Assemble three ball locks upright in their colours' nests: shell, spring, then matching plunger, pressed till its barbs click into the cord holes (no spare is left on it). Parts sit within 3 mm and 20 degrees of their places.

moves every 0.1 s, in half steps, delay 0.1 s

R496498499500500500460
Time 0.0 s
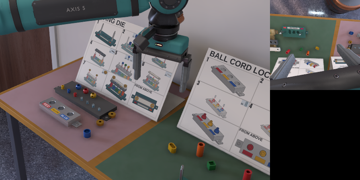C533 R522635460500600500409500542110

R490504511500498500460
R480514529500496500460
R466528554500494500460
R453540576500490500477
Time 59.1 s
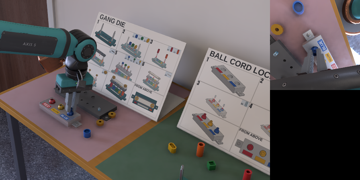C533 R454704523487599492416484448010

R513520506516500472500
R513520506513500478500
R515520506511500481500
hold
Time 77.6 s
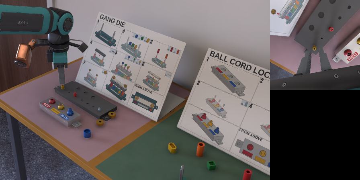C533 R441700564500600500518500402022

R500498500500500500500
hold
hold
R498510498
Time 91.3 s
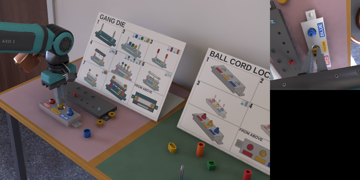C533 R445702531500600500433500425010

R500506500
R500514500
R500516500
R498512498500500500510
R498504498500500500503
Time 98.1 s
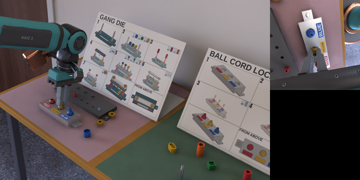C533 R445704532486598484435479427010

R498534498523500479500
R498538498514500488500
R500542500
hold
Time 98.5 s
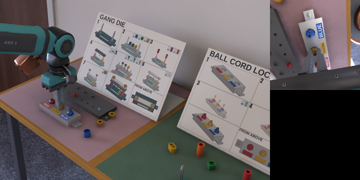C533 R445704531499600499434498425010

hold
hold
R500522500502500498500
R500504500
R498500500
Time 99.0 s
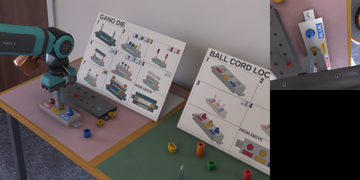C533 R445704531499600499434499425010

R498500500502500498510
R498498498502500498504
hold
R498492498500500500497
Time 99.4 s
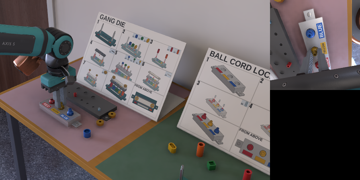C533 R445704531500600500434500425014

R498490500
R500490500
hold
hold
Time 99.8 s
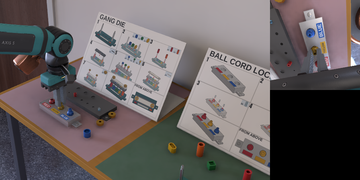C533 R445703531500600500434500425011

R498498498
R498498498500500500489
hold
hold
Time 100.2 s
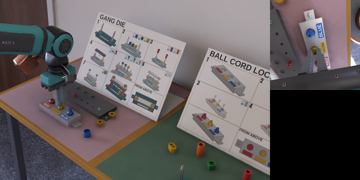C533 R445703531500600500434500425010

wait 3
R498506500
R498516500
R498524500
R498534500
R500540500
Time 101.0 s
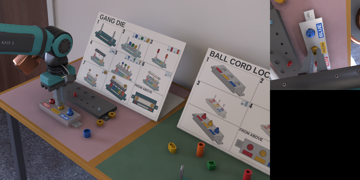C533 R445703531500600500434500425010

R500544498
R500540500
hold
hold
R498520500
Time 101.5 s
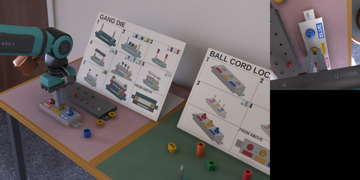C533 R445704531500600500434500425010

R498504498
R498500498
R498500498500500500511
hold
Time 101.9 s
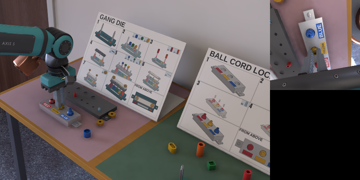C533 R445704531500600500434500425010

hold
hold
R500494498
R500492498
